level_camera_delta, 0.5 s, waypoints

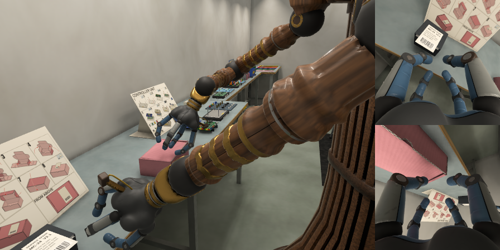R -94 416 1035, -56 81 -18, -17 -33 -93, 71, tips 0 -45 179, 45 0 179, 0 45 179, -46 0 179. L -225 431 564, -77 59 26, -44 -77 46, 44, tips 0 32 179, 31 0 178, 0 -32 178, -31 0 178. Base. Camera 1362, -1 31 95, 100 4 0

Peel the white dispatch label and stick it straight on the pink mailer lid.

R500500500500500500501t500500500i500500500m501500500r501500500 L480502459472530512491t500498499i497500499m500504499r504500499 B500500500
